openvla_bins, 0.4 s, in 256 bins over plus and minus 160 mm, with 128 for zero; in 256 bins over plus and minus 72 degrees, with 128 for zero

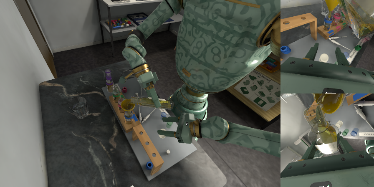R 59 37 547, 39 92 9, -9 -5 99, 72. L 97 137 590, -82 7 57, 39 -66 64, 56. Base. Camera 607, 6 -67 -74

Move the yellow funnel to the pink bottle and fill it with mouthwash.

126 135 135 128 118 137 149 128 128 128 128 128 128 131 128 128 128
